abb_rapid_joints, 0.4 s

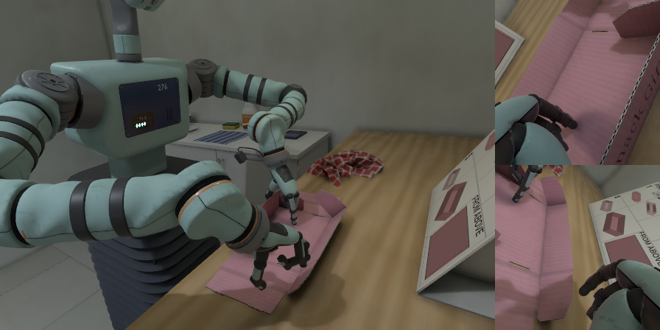R joints 59 56 -50 86 109 -61 -13, 571 -179 60, 3 7 -100, 49 87 7, 43, tips 13 2 100, 13 78 100, 6 37 63. L joints 72 42 -73 110 79 -93 96, 446 52 24, -25 9 -97, -92 28 26, 54, tips 13 6 103, 13 -83 105, 5 -37 63. Torso joints 230. Base. Camera 746 -498 376, -54 77 -34, 83 55 -8
T_ROB_R: MoveAbsJ [59.2,55.6,-50.3,85.7,108.8,-60.8,-13.4], vmax, fine, tool0;
T_ROB_R: g_MoveTo 42.9;
T_ROB_R: Set_thumb [12.8,1.6,99.6];
T_ROB_R: Set_index [13.0,77.5,99.8];
T_ROB_R: Set_middle [5.7,36.7,62.6];
T_ROB_L: MoveAbsJ [72.1,41.8,-72.9,110.5,79.2,-93.0,96.0], vmax, fine, tool0;
T_ROB_L: g_MoveTo 53.7;
T_ROB_L: Set_thumb [13.3,6.2,103.0];
T_ROB_L: Set_index [13.0,-83.2,105.3];
T_ROB_L: Set_middle [5.2,-36.9,62.9];
Set_torso [230.1];
Set_base [0.0,0.0,0.0];

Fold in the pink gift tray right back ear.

T_ROB_R: MoveAbsJ [55.5,53.3,-50.2,82.3,106.2,-57.6,-18.0], vmax, fine, tool0;
T_ROB_R: g_MoveTo 43.0;
T_ROB_R: Set_thumb [12.7,1.6,99.6];
T_ROB_R: Set_index [13.0,77.7,100.4];
T_ROB_R: Set_middle [5.7,36.6,62.6];
T_ROB_L: MoveAbsJ [71.8,41.4,-73.4,109.4,80.4,-93.0,95.2], vmax, fine, tool0;
T_ROB_L: g_MoveTo 39.2;
T_ROB_L: Set_thumb [13.1,5.8,102.6];
T_ROB_L: Set_index [14.8,-73.9,106.9];
T_ROB_L: Set_middle [5.2,-36.0,62.3];
